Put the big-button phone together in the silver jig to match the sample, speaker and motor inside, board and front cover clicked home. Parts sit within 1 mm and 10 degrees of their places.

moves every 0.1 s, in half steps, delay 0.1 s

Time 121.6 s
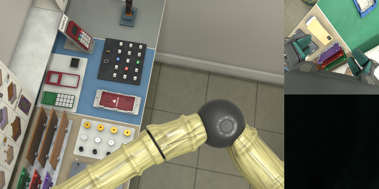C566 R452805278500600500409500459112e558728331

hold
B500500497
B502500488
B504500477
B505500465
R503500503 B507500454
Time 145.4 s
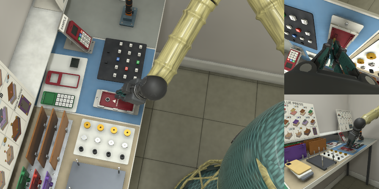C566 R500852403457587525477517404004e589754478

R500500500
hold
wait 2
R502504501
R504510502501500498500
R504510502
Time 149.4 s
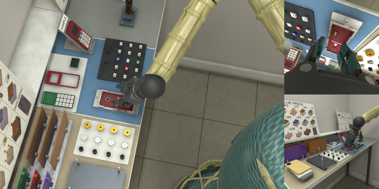C566 R498849403459588524478516404055e589751477

R392492496487496485500e447510467
R378498494485494485500e438530463
R374506494486496483500e428538455
R375512495487496485500
R386516495489496486500
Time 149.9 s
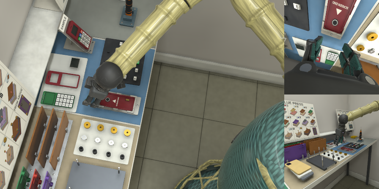C566 R466848402474596511484507402061e569757464

R405520497490496489500
R426522498493498492500
R455520497495498496500
R478516499
R493510501500500500500
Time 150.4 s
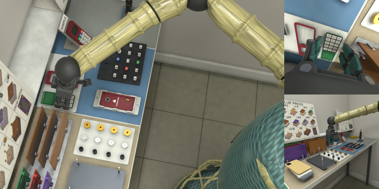C566 R445853401483599503487500401061e557766454

hold
hold
hold
hold
hold
R498504499
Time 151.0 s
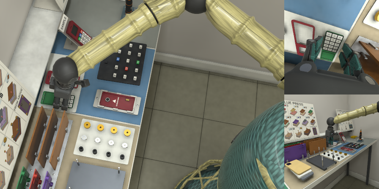C566 R445854401483599503486500401061e557767454

R497510501
R495512502
R495510502
R497506501
hold
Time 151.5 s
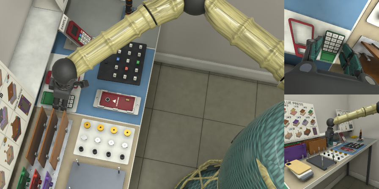C566 R444857402483599503486500401061e556768453

hold
hold
hold
R500500500500500500480
hold
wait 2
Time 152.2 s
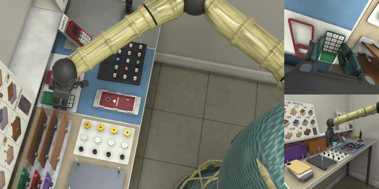C566 R444857402483599503486500401052e556768453

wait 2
R504494500
R509484500
R530474500501500498500
R561470501499502497500
R592472500499502497500
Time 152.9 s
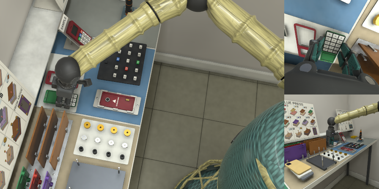C566 R451852402484599503486501401052e561764457

R618476500498502495500e570470560
R634484499499502493500e576472560
R641494499499504493500e578476557
R629502501499504493500e572484550
R612512500
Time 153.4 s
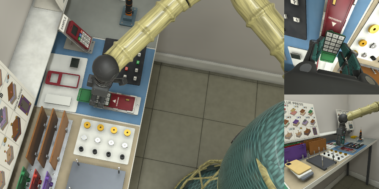C566 R485849402486599503483501401052e581756473

R581518499498502495500
R547520499
R520516500
hold
R501502498
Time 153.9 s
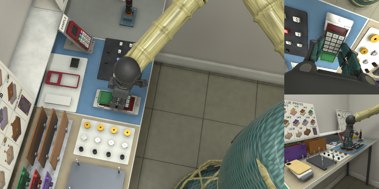C566 R497853402489599502482500402052e587757477

R501500498
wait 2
R508502497498500499500
R515504496495500498500
R514506498494500499500
R509506500
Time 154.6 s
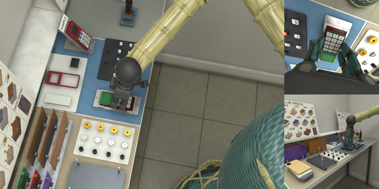C566 R498853401489599501482499402052e588758478

R504506500
R503506499
R499504502
R498502504
R497502501504500502500
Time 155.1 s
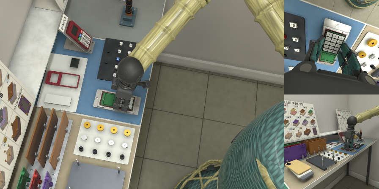C566 R500855401489599499482497402052e590759479

R500502500505500502500
R501504498505500502500
R501504498505500504500
R501502498
hold
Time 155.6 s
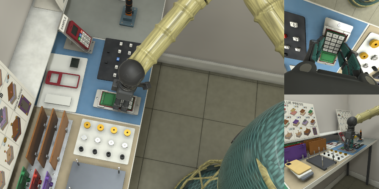C566 R500856401487599503482500402052e588758478

hold
R500500500500500500510
R500500500499500502506
hold
hold
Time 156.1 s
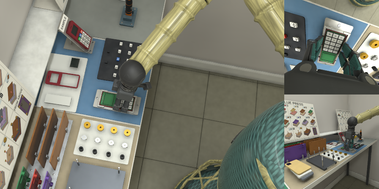C566 R500856401486599503482500402058e589758478

hold
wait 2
R498494499
R496488500
R481484503502500501500
R466486507501500503500
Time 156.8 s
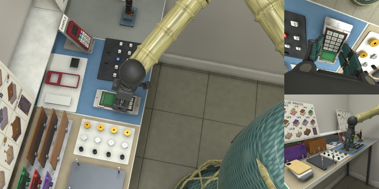C566 R499854401486599503482500402058e589757478

R457494507501500503500e485506493
R460500506501500503500
R470504504
R481506503
hold
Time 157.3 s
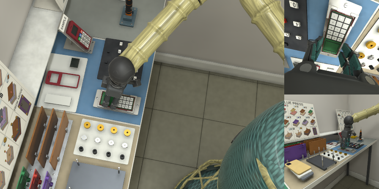C566 R489854403484599503482500402058e584758475

hold
hold
hold
hold
R494502499499500502471
R489502500
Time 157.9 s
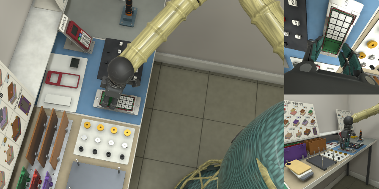C566 R488854403483599503482500402058e584759475

R493504501
R497506501
R500506500
R501506498
R501510498
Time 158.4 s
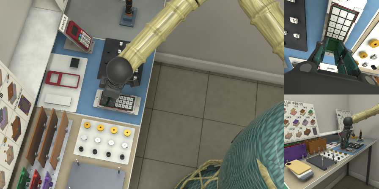C566 R487855403483598503482500402029e584759475

R501514498
R500518500
R500520500
hold
hold
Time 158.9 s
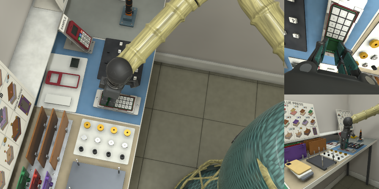C566 R487855403483599503482500402030e583760475

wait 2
R500512500
R500506500
R500500500
R500494500502500501500
R500490500
R501490498
